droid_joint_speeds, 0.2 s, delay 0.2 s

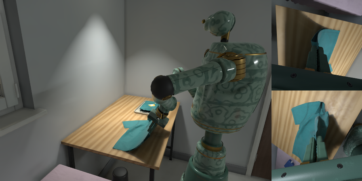R joints -4 0 -10 142 115 145 11, 335 -209 276, 44 -4 -90, -81 -46 -37, 4. L joints 81 35 -126 122 49 -77 38, 371 148 184, 45 -5 -89, 89 -9 45, 3. Torso joints 486. Base. Camera 228 1034 704, 25 -92 -30, -96 -26 2

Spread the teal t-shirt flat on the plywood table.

[-0.06, 0.01, -0.06, 0.09, -0.07, 0.03, 0.00, 0.94, -0.01, 0.04, -0.01, 0.09, -0.05, -0.07, 0.07, 1.00, 0.000, 0.005, -0.002, 0.00]
